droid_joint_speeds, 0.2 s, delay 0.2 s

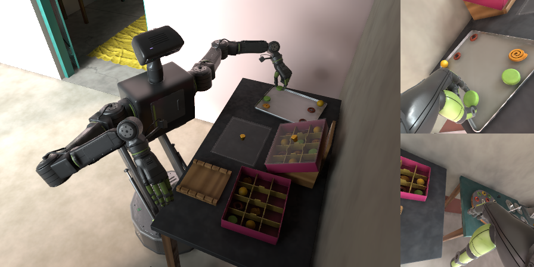R joints 98 64 -63 123 -100 97 -124, 422 -249 239, 0 0 -100, 100 0 0, 96, tips 15 -12 123, 21 106 124, 4 106 125, -13 107 122, -28 104 102. L joints 96 127 -95 72 120 -68 -62, 120 721 43, 1 0 -100, -100 0 -1, 19, tips 15 -23 124, 15 -70 125, 6 -44 67, -10 -42 60, -21 -40 54. Torso joints 329. Base. Camera 985 -504 1053, -58 44 -69, 61 79 -2

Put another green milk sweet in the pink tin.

[0.00, -0.01, 0.00, 0.00, 0.00, 0.00, 0.01, 0.00, 0.000, 0.000, 0.000, 0.000, 0.000, 0.000, 0.000, 0.000, 0.000, 0.000, 0.000, 0.000, 0.000, 0.000, 0.000, -0.23, 0.11, 0.24, 0.84, -0.16, 0.24, 0.67, 0.96, 0.000, 0.000, 0.000, 0.000, 0.000, 0.000, 0.000, 0.000, 0.000, 0.000, 0.000, 0.000, 0.000, 0.000, 0.000, 0.000, 0.000, 0.000, 0.00]
